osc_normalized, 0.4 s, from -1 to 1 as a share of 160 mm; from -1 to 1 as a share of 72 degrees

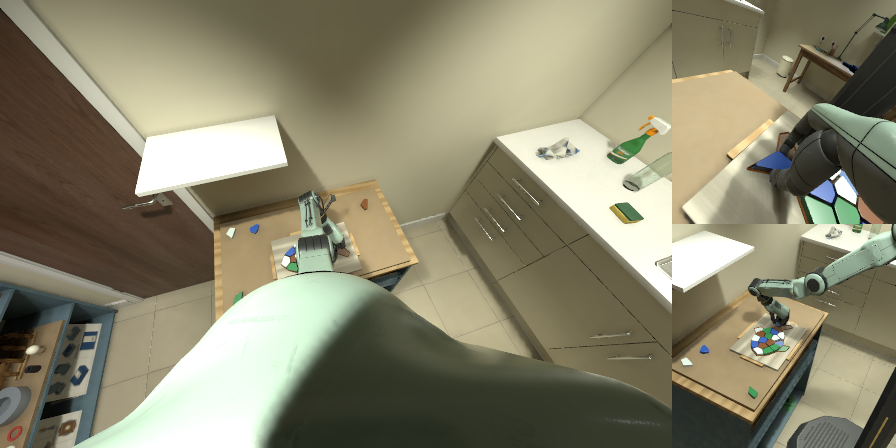R 565 -104 54, 7 -20 -98, -93 -36 0, 17, tips 19 31 148, 20 79 150, 8 54 76, -13 51 67. Base. Camera 98 -12 986, 52 -9 -85, -17 -99 0

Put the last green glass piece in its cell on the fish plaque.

[-0.013, 0.035, 0.145, 0.001, 0.007, 0.027, 0.61, -0.002, -0.029, 0.001, -0.007, 0.036, 0.001, 0.000, -0.001, 0.034, 0.000, -0.007, 0.028, 0.000, 0.000, 0.000]
